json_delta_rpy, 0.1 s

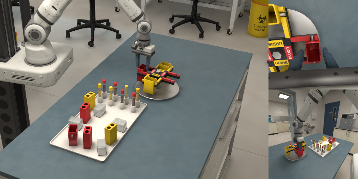R 576 107 114, 0 0 -100, -97 26 0, 46. Base. Camera 920 -1674 1093, -18 83 -53, 97 23 3

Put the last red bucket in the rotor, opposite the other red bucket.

{"arm": {"position": {"x": -2.9, "y": -6.5, "z": 14.0}, "rotation": {"roll": -0.1, "pitch": -0.1, "yaw": 0.5}, "grip": 0.46}}
